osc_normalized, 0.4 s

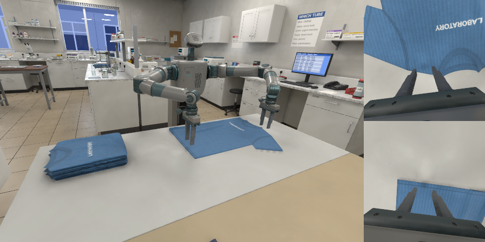R 679 -306 57, 0 0 -100, -100 0 0, 52. L 675 313 57, 0 0 -100, -100 0 0, 52. Base. Camera 1477 -746 555, -83 40 -38, 42 91 4

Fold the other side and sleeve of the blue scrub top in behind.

[-0.001, -0.001, -0.014, 0.000, 0.000, 0.000, 0.19, -0.002, 0.003, -0.019, -0.001, 0.007, 0.000, 0.19, 0.000, 0.000, 0.000]
